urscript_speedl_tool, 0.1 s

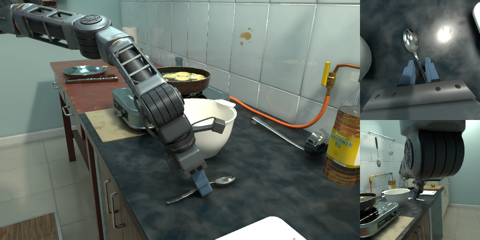R 57 390 553, 40 91 12, 27 1 -96, 28. Camera 410, 1 38 92, 100 -1 0

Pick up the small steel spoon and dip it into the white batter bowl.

speedl(in_tool([-0.029, 0.010, -0.012, 0.25, 0.04, -0.44]), a=5)
rq_move(180)
